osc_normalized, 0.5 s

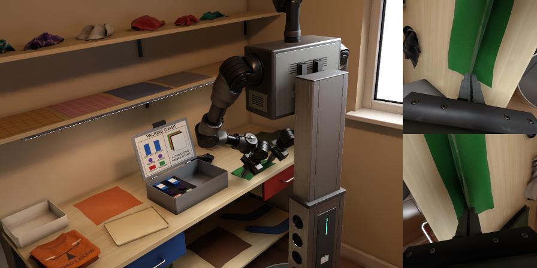R 398 -170 805, 56 13 -82, 80 18 57, 2. L 354 38 805, 56 12 -82, -80 -18 -57, 2. Base. Camera -1119 1072 1746, 82 -44 -36, -50 -86 -7

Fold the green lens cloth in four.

[-0.001, 0.000, 0.059, 0.000, 0.000, 0.000, 0.34, 0.002, -0.003, 0.060, 0.006, -0.007, -0.001, 0.35, 0.000, 0.000, 0.000]
